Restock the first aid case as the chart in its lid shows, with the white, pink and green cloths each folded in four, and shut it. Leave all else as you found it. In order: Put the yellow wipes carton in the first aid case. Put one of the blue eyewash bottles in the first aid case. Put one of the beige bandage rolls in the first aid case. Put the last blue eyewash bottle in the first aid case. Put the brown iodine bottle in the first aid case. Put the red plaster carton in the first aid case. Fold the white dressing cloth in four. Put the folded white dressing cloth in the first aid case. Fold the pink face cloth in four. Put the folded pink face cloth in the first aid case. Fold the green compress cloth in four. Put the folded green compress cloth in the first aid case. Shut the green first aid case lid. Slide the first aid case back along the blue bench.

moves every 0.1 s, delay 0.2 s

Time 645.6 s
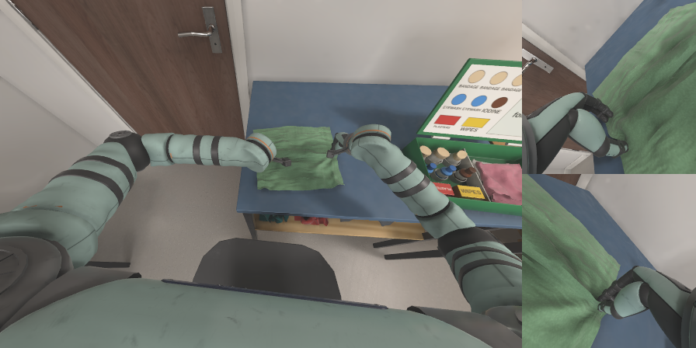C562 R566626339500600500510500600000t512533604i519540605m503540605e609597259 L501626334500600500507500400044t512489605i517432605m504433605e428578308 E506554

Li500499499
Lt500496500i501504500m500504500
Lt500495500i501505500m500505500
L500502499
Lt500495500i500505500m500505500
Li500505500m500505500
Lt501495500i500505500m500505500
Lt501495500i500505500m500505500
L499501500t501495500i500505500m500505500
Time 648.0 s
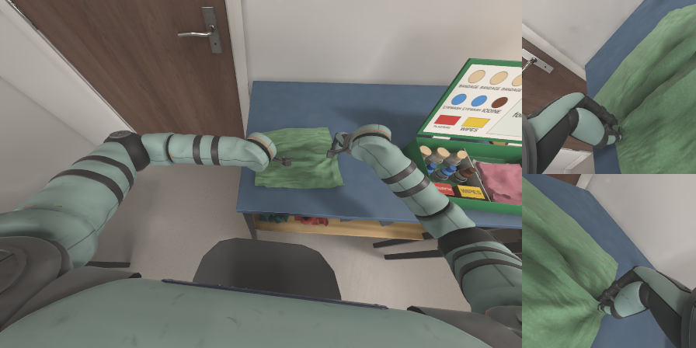C562 R566626339500600500509500600000t512533604i519540605m503540605e609597259 L501626334500600500507500400003t512473605i518455606m503460606e428578308 E506554

hold
Lm500506497
Li497521489
hold
Lt505474486
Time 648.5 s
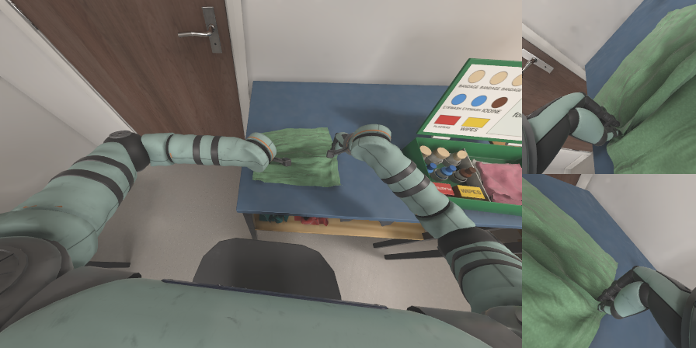C562 R566626339500600500510500600000t512533604i519540605m503540605e609597259 L501626334500600500507500400000t511466603i519457606m504462603e428578308 E506554

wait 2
R500499499 L500498499i497522489
R500495498499499500500 L500494499
R499490497 L500490499
R499486497500499500500 L500487499500501500500
R499484496 L500485499499501500500
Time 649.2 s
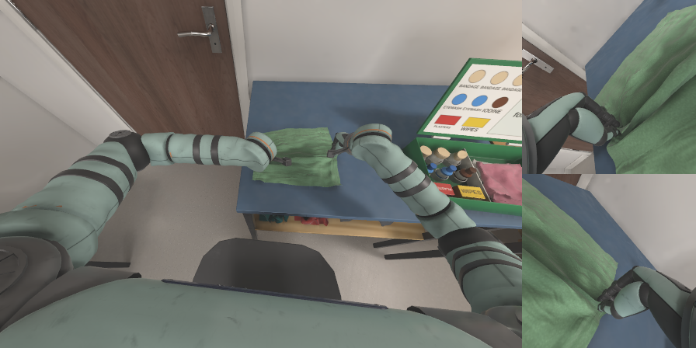C562 R566625339500600499509501600000t512533604i519540605m503540605e609597258 L501625334500600500507500400000t511465603i518457606m505461604e428578308 E506554

R499485496499499500500 L500485499
R500487497 L500487499
R499489498 L500490499
R499492499 L500492499499501500500
R499495499500499500500 L499495499
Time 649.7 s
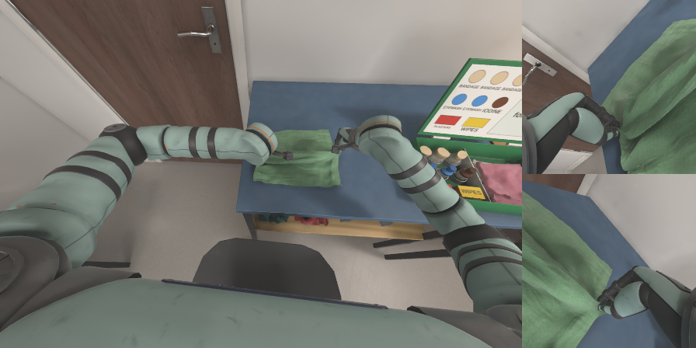C562 R566619337500600498507502600000t512533604i519540605m503540605e611594260 L501618334500600499506499400000t511465603i518457606m505461604e428574310 E506554

R499497498 L499497499
hold
hold
hold
hold
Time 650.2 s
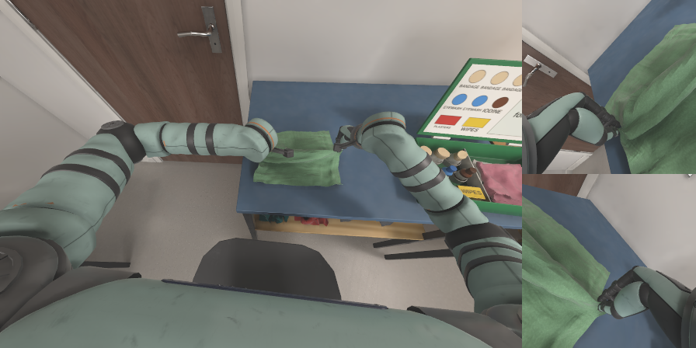C562 R566617337500600498506502600000t512533604i519540605m503540605e611593260 L501616333500600498505498400000t511465603i518457606m505461604e428573310 E506554

R500494498499501500500 L500495499
R500489496 L500490498499500500500
R501485494499501500500 L500485497498501500500
R501481493498501500500 L501482497498501500500
R501479492497501500500 L501480496498501500500
R500478490497501500500 L501478495498502500500
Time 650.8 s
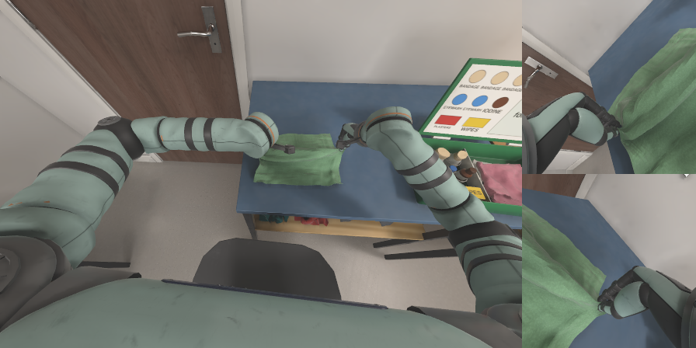C562 R566612335500600496508504600000t512533604i519540605m503540605e612592261 L502612333500600496504496400000t511465603i518457606m505461604e428571311 E506554

R500478489497502500500 L500478495497502500500
R500478489497502501500 L500479494497501500500
R499478489497501501500 L500479494497501500500
R499479488497501500500 L499479494497502500500
R499478488496502500500 L499478493496502500500
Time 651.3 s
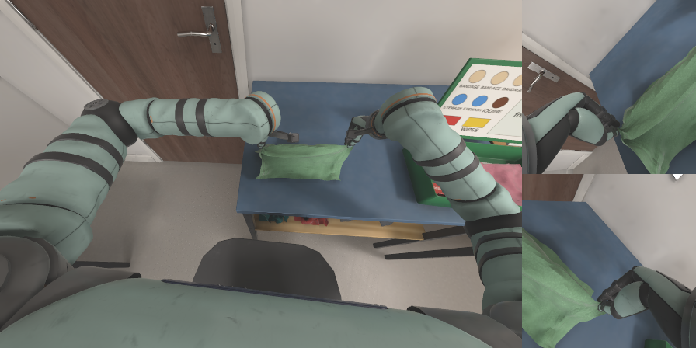C562 R567601330499600491510509599000t512533604i519540605m503540605e616585265 L502601330500600492502492400000t511465603i518457606m505461604e428563314 E506554

R498476488495502501500 L499477492495502500500
R498476487494501501500 L498476491495502500500
R498477486494501500500e507474507 L498477490495502500500
R498480485495501500500 L499480489494502500500
R498485484495501501500 L498485488494503500500
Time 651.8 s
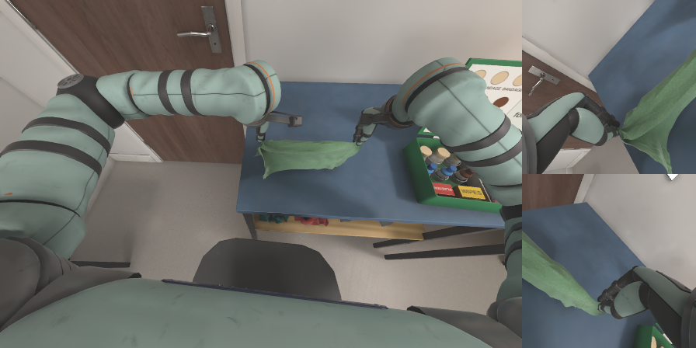C562 R566589323498598483513517598000t512533604i519540605m503540605e621571269 L502589326499599484498484401000t511465603i518457606m505461604e428552316 E506554

R497492481493501501500 L498492486494503500500
R497499480493501501500 L498499485493502501500e500503500
R498506483493501501500 L498506487493502501500e500510500
R499511489494501501500 L499512492495502500500
R499515499 L500516501
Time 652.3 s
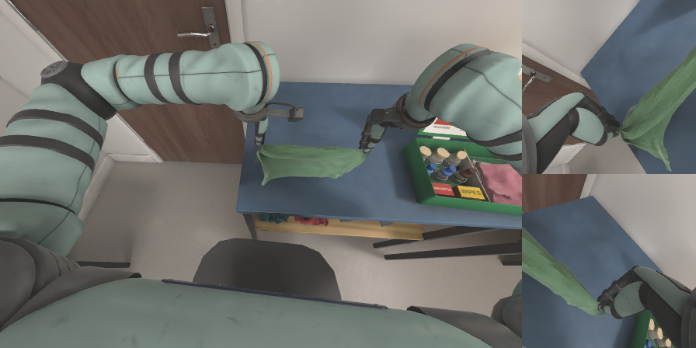C562 R565585314496596472515528595000t512533604i519540605m503540605e625560269 L501585319497596472494472404000t511465603i518457606m505461604e427547316 E506554

R500517509500500500500e493523500 L500517510
R501515515502500500500e490525502 L500515515501500500500
R501510517e490520503 L501511517502500500500
R501507519502500499500 L501508518503500500500
R501506520503500499500 L501506520
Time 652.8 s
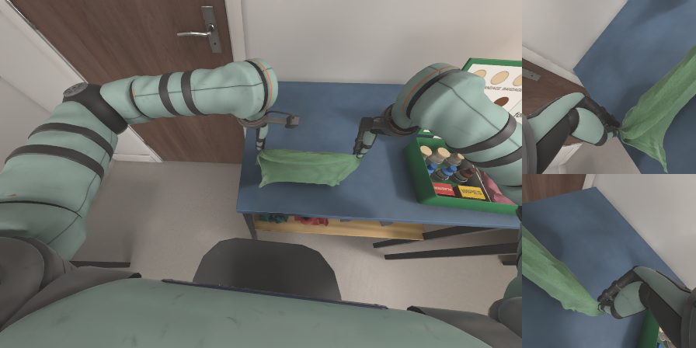C562 R565593317495595469515531594000t512533604i519540605m503540605e623568268 L502594323497595469492469405000t511465603i518457606m505461604e427555315 E506554

R501507520503500500500 L501506521502500499500
R501507520503500500500 L501507520503500499500
R501508520e487517506 L501509519e505517497
R501509519502500499500e486517506 L501509519502500500500
R501509519502500499500 L502509519503500500500
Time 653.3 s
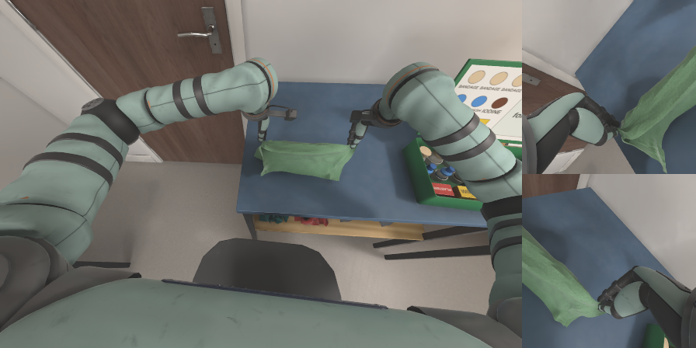C562 R566598329495596473515528595000t512533604i519540605m503540605e617575271 L503598335497596473492473404000t511465603i518457606m505461604e429562314 E506554

R501509518503500499500 L501509518
R501510517 L501511517502500499500
R501511517 L501511517
R501512517502500500500 L501512516502500500500
R501513516 L501514516
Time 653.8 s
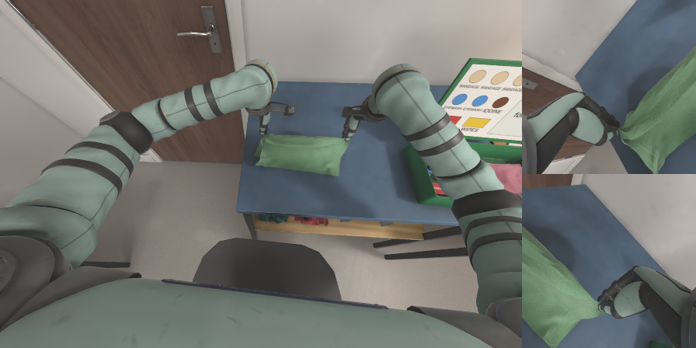C562 R568605339496597475515525596000t512533604i519540605m503540605e611582273 L504605346498597476492476403000t511465603i518457606m505461604e432569312 E506554

R501514515 L501514515
R501514515 L501514515
R500514514502500499500 L501515515502500499500
R501515513 L501516514
R501516513502500500500 L500516512502500500500
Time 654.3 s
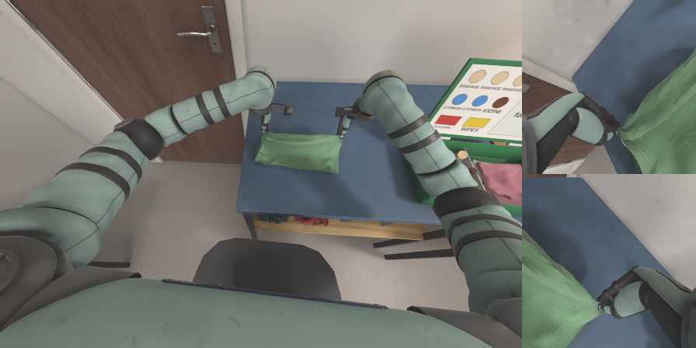C562 R569613349496597477515524596000t512533604i519540605m503540605e605586276 L505613355497597477492477403000t511465603i518457606m505461604e436573311 E506554

R501516513 L501515511502500500500
R500514510 L501514510
R500511507 L500512508
R500507505 L500508505
R499504503 L499504502
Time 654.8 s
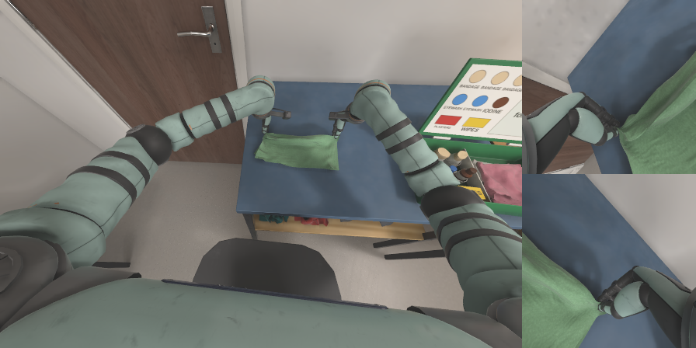C562 R569622356496598478515522596000t512533604i519540605m503540605e601588277 L506623362498598479492479403000t511465603i518457606m505461604e440576310 E506554

R499502500 L499501500
R500499499501500500500
R500498499
hold
hold
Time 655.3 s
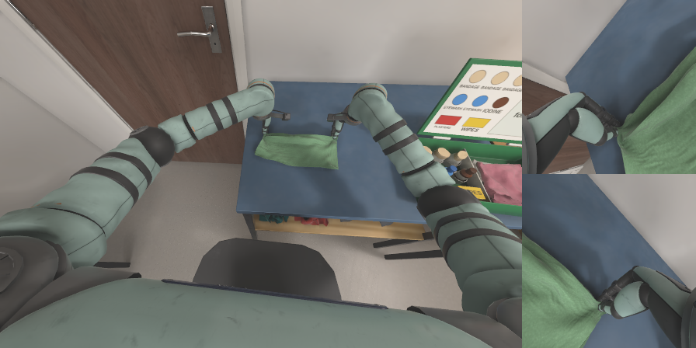C562 R569625357496598479515521597000t512533604i519540605m503540605e600589277 L506625364498598479492479402000t511465603i518457606m505461604e441577310 E506554

L499499500t505474487i497521489
R499498500t504520491i498489495m501497497 Lt504483493i498513494m499502498
R499498501t502502498i499505500m500510500 L500498501t502501499i499497498m499491500
R500498501t501488500i500516500m500515500 L500498502t502514502i499487500m499483502
R500498501t502485501i502517501 L499498503t502517502i500483500m500483502
R500498502t501485501i501515499m500512500 L499498504t502517502i500485500m499488501
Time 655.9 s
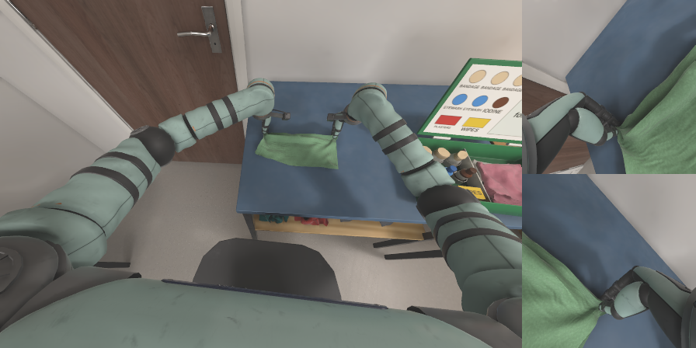C562 R569625358496598479515521597000t511534603i516544606m503545605e599589278 L506625364498598479492479402000t511465603i518454606m505456604e441577310 E506554

R500498502t500493500i500507499m500507500 L500498505t501507500i500494499
R500498501t500498500i500501499 L500498506
R499497501m500501500 L499498506t500499500i500501500
Rt500501500 L499498505
R499496500 L499497505
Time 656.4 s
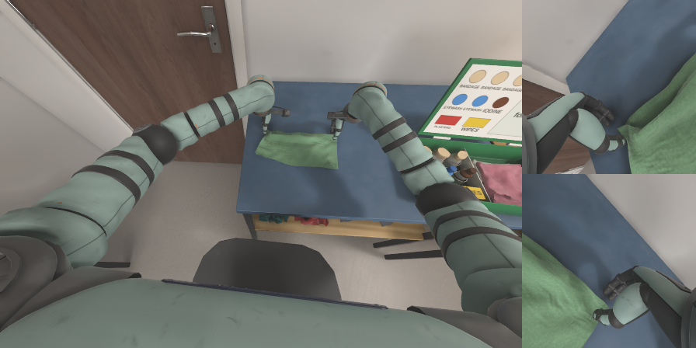C562 R570625359496598479515521597027t513519604i518559605m503559605e599588279 L506625368498598479492479403028t513481604i518440605m504441605e443576310 E506554

R500496500 L499496504i500501500
R500495499 L499494503
R499493499 L499492502
R499489499 L499489499
R499487498 L499487496
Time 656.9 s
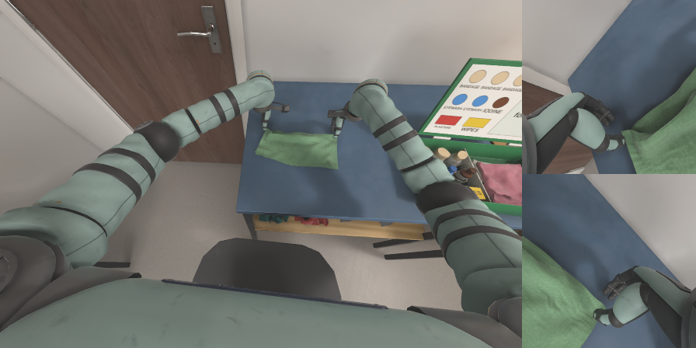C562 R570623360496598479515521597026t513520604i518559605m503559605e599588279 L506623370498598479492479402027t513480605i518441605m504441605e445574311 E506554

R499485495 L500485494
R499485493 L499485492
R499490495 L499490493
hold
R499498499
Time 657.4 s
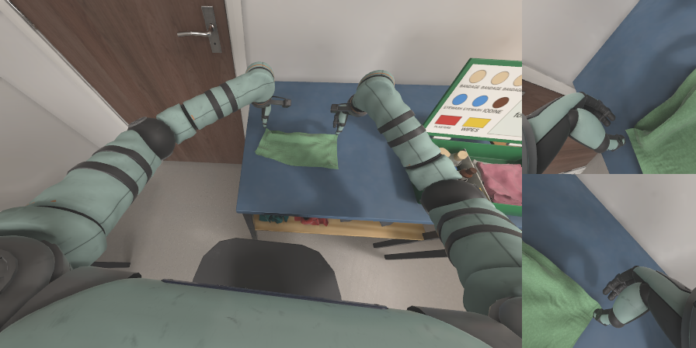C562 R569617358496598479515521597026t513520604i518559605m503559605e600586280 L506617368498598480492480402027t513480605i518441605m504441605e443573312 E506554

hold
L500498499
R499496499501497500500 L500496497501503500500
R497494499501493500500 L500494494501506499500
R496493498501490500500 L501493491501509499500
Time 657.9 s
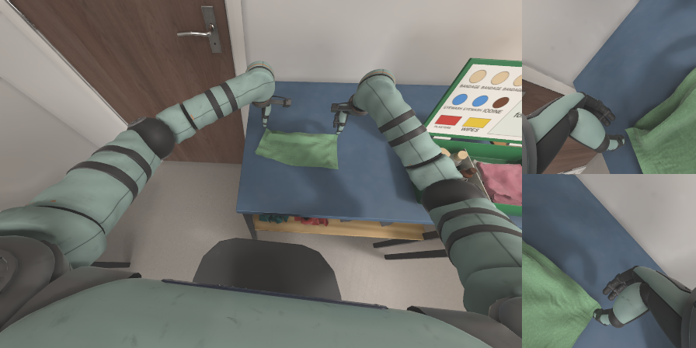C562 R569617358496598479514521597026t513520604i518559605m503559605e600586279 L506617368498598480491479402027t513480605i518441605m504441605e443572312 E506554

R495492499502487500500t500499500i500501500m500501500 L502492490501512499500i500499500m500499500
R493492499502485500500 L504492489502514499500
R492491499502483500500 L504492487502515499500t500501500
R492492499502483501500 L504492487502515499500
R491492499502483501500 L505492487502515499500
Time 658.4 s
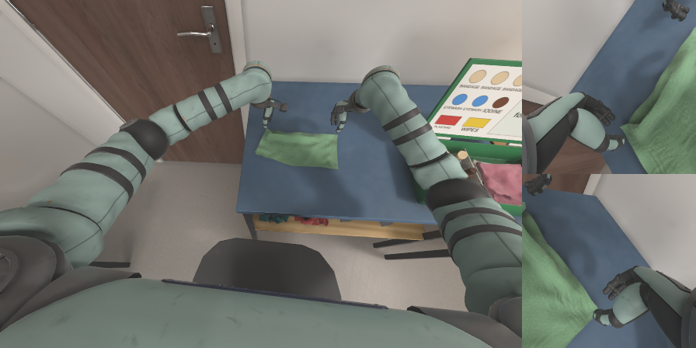C562 R567613358501598482491518598028t512519604i518559605m503560605e602585279 L507613363495599483471483406027t513480605i518441605m504441605e438573311 E506554

R490493500502483501500e495501503 L506493486501515499500
R490494500502483501500t500499500 L507494486501515499500m500499500
R490495499503483500500 L507495486502515499500
R490495499503483500500i500501500m500501500 L507495486502515499500t500501500i500499500
R489496499502484501500 L507496485501515499500
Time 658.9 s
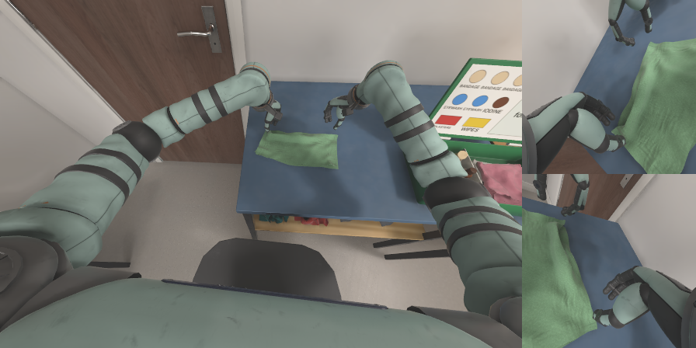C562 R562610359505599487459514590028t512519604i518560605m503560605e601584280 L511610357493599489444487418028t513481605i518440605m504440606e435574311 E506554

R489497499502484501500t500499500i500502500m500501500 L507497485501516498500i500498500m500499500
R489498499502483501500 L508498486501516498500t500501500i500499500
R488498499501483502500t500498500m500502500 L508499486501516498500t500502500i500498500m500498500
R487499498501484502500 L509499485501517498500i500499500
R486499498501484502500t500498500i500501500 L510499484501517497500t500502500i500498500
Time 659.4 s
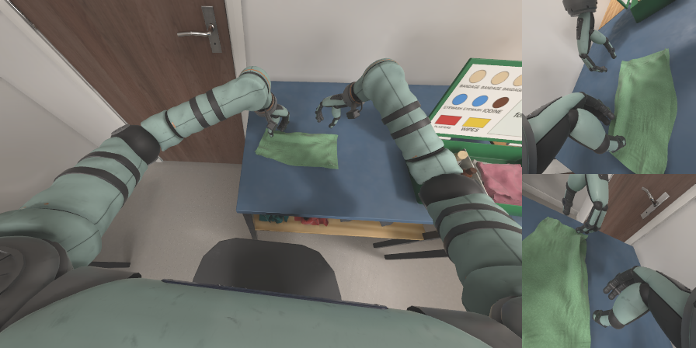C562 R556610359507600493432510573031t512518604i518561605m503561605e599584282 L515610349493600494422490438031t513482605i518439605m503439606e433575310 E506554

R485499498501483502500 L511500484501517497500i500499500
R485500498501483502500t500498500i500502500m501502500 L511500484500517498500t500502500i500498500m500498500
R484501498501484502500 L512501484500517498500i500499500
R484501497501484502500t501498500i500502500 L513501483501517498500t500502500i500499500
R483501497501483502500m500501500 L514502483501516498500i500499500
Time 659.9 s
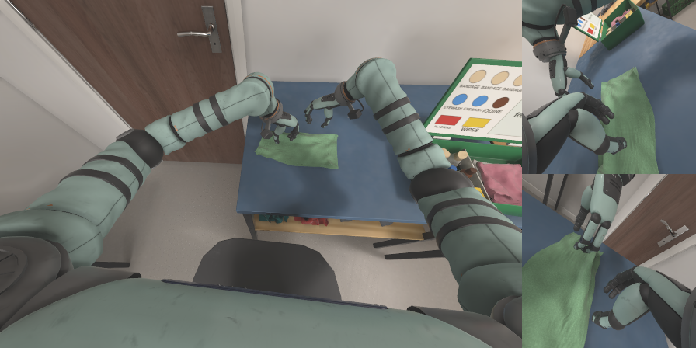C562 R548610359504600497413505548035t512516604i518563605m503563605e594583285 L522610341496600497406495467035t513484605i518436605m503437606e434578309 E506554

R483502497502484502500t500498500i500502500m500501500 L514502483501516497500t500502500m500499500
R485502497501486502500 L512502485500515498500i500499500
R487502498501489502500t500499500m500501500 L510502488500512498500i500499500
R490501498501492501500 L507501491501508499500
R494500498500494500500 L505500493500505499500
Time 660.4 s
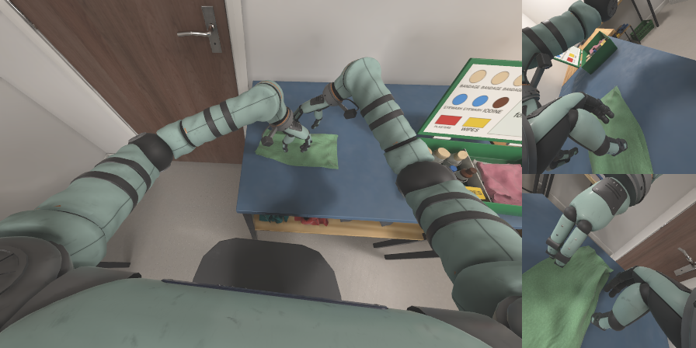C562 R540612358501600499402501521039t513513604i518565605m504565605e588583289 L529612333499600499400499496039t512487605i518435605m503435606e439580308 E506554

R497499498500497500500 L503499496500503499500
hold
R499498499 L499499499
hold
R500499499
R500501499500501500500 L500501499500502500500
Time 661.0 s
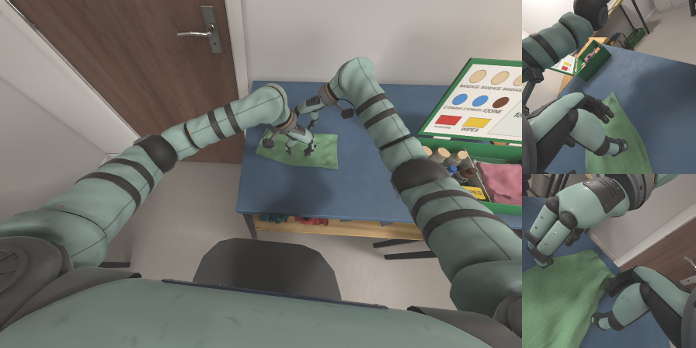C562 R537613358500600500401500514040t513513604i518566605m504566605e585582290 L531613331501600500400501503039t512487605i518435605m503435606e441581308 E506554

R499504499 L500504499500504501500
R499508499500502500500 L500508499500505501500
R500511499500503500500 L500511499500507500500
R500513499500503500500 L500514499500508500500
R499514499500502500500 L500515499500508500500
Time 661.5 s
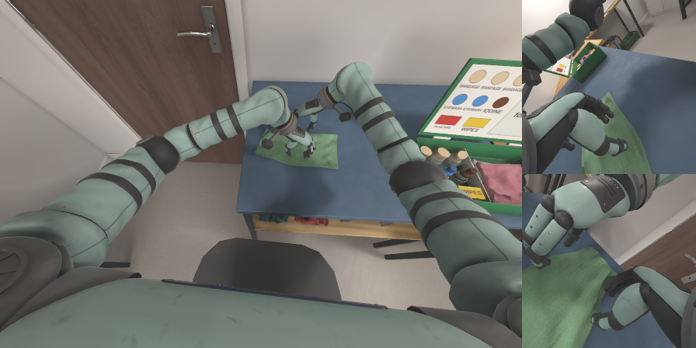C562 R537616358500600500401500516040t513513604i518566605m504566605e585583290 L531616331500600500400500510039t512487605i518435605m503435606e442582307 E506554

R499513499 L500514499501505500500
R500511498 L500511499
R499508498 L499508499
R499505499 L499505499
R500502499 L499502499
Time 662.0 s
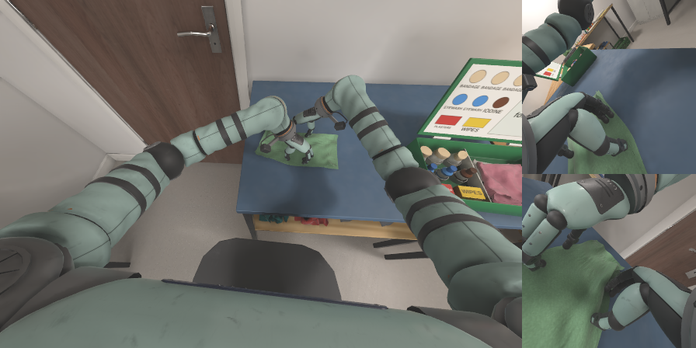C562 R537624358500600500402500519040t513513604i518566605m504566605e584587288 L531624331500600500402500519039t512487605i518435605m503435606e444585305 E506554

hold
R500499499500501500500
hold
hold
hold
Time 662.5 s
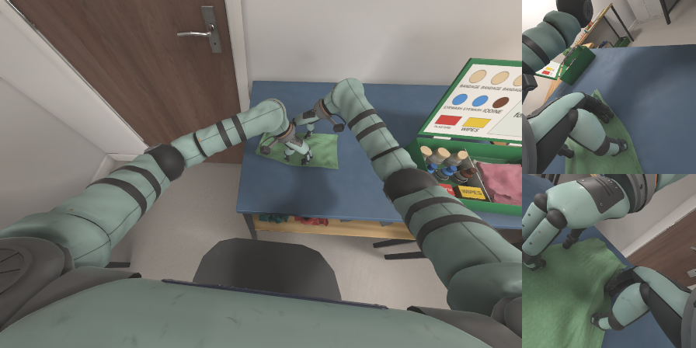C562 R537625358500600500402500519040t513513604i518566605m504566605e583587287 L531625331500600500402500519040t512487605i518435605m503435606e444586305 E506554

hold
R500499499 L500499499
R500501499 L500500499
R499502499 L500501499
R499502498 Lm500499500
R500503498
L499501500
Ri500500501
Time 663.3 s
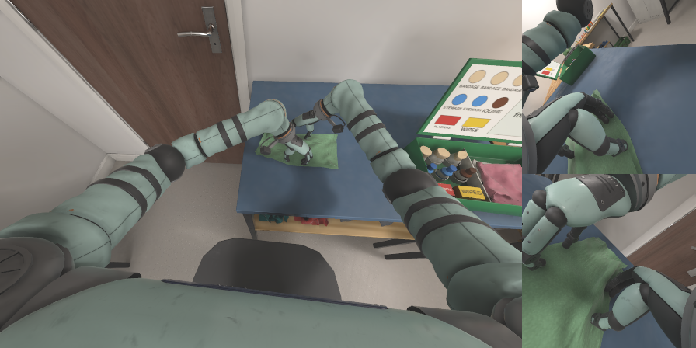C562 R537626358500600500402500519040t512513604i518566605m504565605e583588288 L532626331500600500402500519040t512487605i518435605m503435605e445586305 E506554

Lm500499500
Rt501500501
R500503499 Lt501500499
Lm500499500
R500503499t501503500i500497500m500497500 Lt500497500i500503500m500502500
Rt501505500i500494500m500495500 L500501499t500495500i500505500m500504500
R500502499
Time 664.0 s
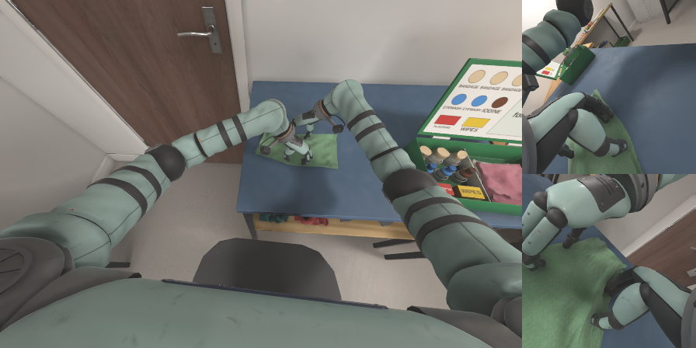C562 R537626358500600500402500519040t512513605i518565606m504566605e583588288 L531626332500600501402500519040t513487604i518435605m503435605e445586305 E506554

Rt500505500i500494500m500495500 L499502499t500496500i500505500m500504500
Rt500505500i500494500m500495500 Lt500496500i500505500m500504500
Rt500505500i500494500m500495500
Rt500506500i500494500m500495500 L500502500t500496500i500505500m500504500
Rt500506500i500493500m500495500 Lt501496500i500505500m500504500
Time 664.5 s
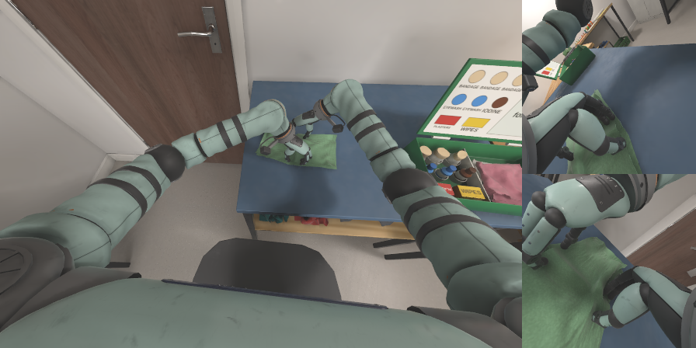C562 R537626358500600500402500519030t513517605i518559606m504559605e583588288 L531626331500600501402500519031t512484604i518441605m503440605e445586305 E506554

Rt500506499i500493499m500495500 Lt501496500i500505500m500504501
Rt500506499i500493499m500495500 Lt501496500i500505500m500504501
Rt500506500i500494500m500495500 L499501499t500495500i500505500m500504500
Rm500495500 Li500505500m500505500
Rt500505500i500495500m500495500 Lt500495500i500505500m500505500
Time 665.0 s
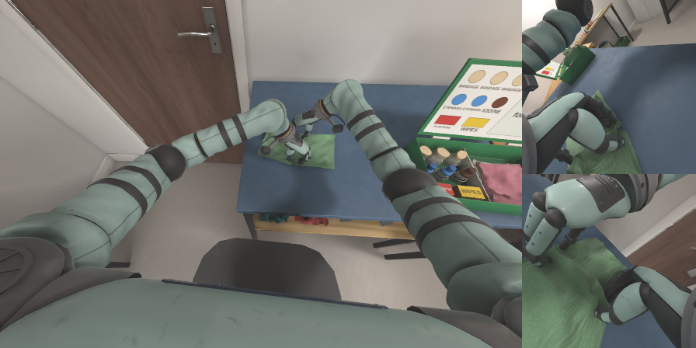C562 R537626358500600500402500519015t512523604i518550605m504551605e583588288 L532626332500600501402500519022t512480604i518447605m504445605e445586305 E506554

Rt500507500i500493500m500495500 L500502500t501495500i500506500m500504500
R501502499t500507500i500493499m500495500 Lt501495500i500506500m500505500
Ri500494499m500494500 Lt501495500i500506499m500505500
Rt501502499i500494498m500494499 Lt501494500i500507499m500505500
Rt501503499i500497499 Lt500494500i500506498m500505500
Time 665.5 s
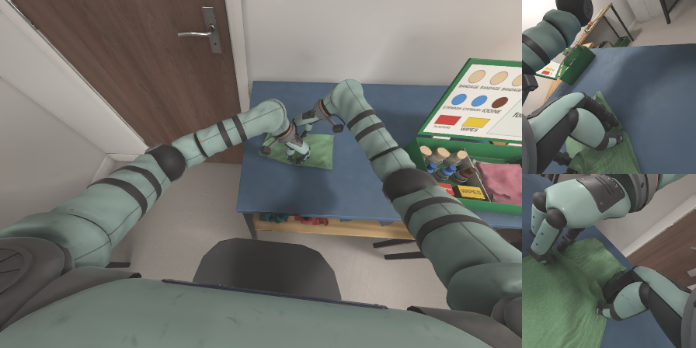C562 R537626358500600500402500519004t512528606i518544606m504545606e583588288 L532626332500600501402500519010t512475605i518454606m504452605e445586305 E506554

R500502499t502517495i499491497m500496498 L499501499t500494500m500505500
Rt503529489i497485493m500494496 Lt500493500m500505500
Rt504536483i497480489m501491494 L500502499t501492500m500505500
R500502499i496479489 Lt501491499
Rt505535483m502489494 Lt501489496m500504498
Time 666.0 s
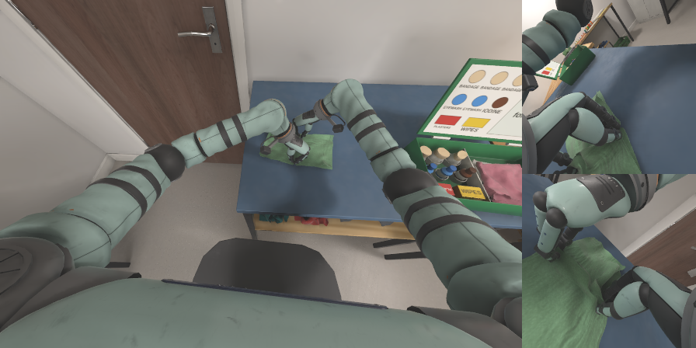C562 R537626358500600500402500519000t512529606i519542605m503541606e583588288 L531626331500600501402500519000t512470605i518461604m503458606e445586305 E506554

Rt505535483 Lt503477491i498509496m501508496
L500502500t505468484i497516492m501511493
Lt505467483i497517491m501512493
R500501499
hold
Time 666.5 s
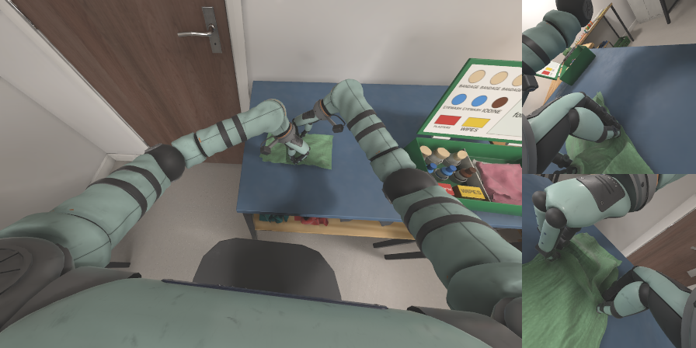C562 R537626358500600500402500519000t512530606i518541605m504543606e583588288 L532626331500600501402500519000t512466605i518462604m504460606e445586305 E506554

hold
L499502499
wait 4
L499501499t505474486i498512493m501510494
L499500499t503489495i500499500m500500498
L500498500t502506499i501487501m500490499
L502496499t502503501i500493502m501497500
L503493498t501508501i500493500m501493500
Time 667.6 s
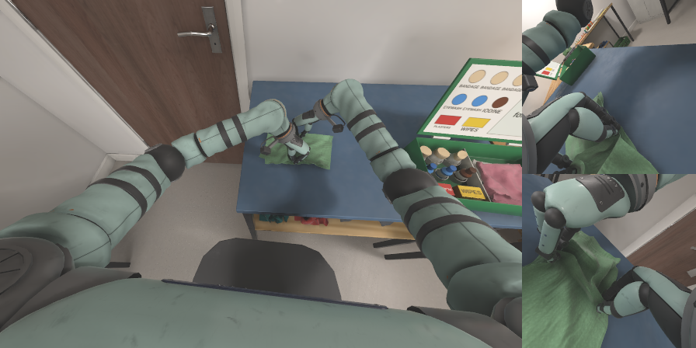C562 R537626358500600500402500519000t512530606i518542605m504543606e583588288 L531626331500600501402500519000t511463604i518460605m503458605e445586305 E506554

L503490498
L501488498499497500500t500509500i500491500m500491500
L498486497499495500500t500502500i500497500m500498500
L495486497t500505500i500494500m500495500
L493488498500499500500t500509500i500491500m500491500
